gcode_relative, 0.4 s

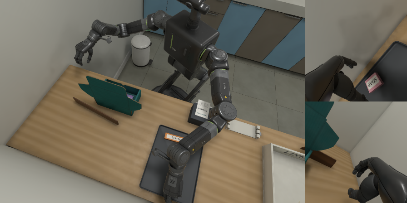R 584 -319 1016, 42 7 -91, 89 15 43, 38, tips 15 20 124, 24 73 125, 6 74 125, -10 40 66, -22 39 60. L 654 529 943, -11 32 -94, -91 -41 -3, 96, tips 15 9 124, 24 -102 126, 6 -102 125, -10 -40 66, -22 -39 59. Base. Camera 764 433 1772, -37 -32 -87, -74 67 7

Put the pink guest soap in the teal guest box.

T1 G91 G1 X0.0 Y0.0 Z0.0 A0.0 B0.0 C0.0 S38.3
T2 G91 G1 X-3.8 Y1.8 Z-21.9 A0.0 B0.0 C0.0 S77.2
T2 M100 (thumb) 0.0 -12.2 -0.1
T2 M100 (index) -0.1 10.2 0.1
T2 M100 (middle) 0.1 12.7 0.0
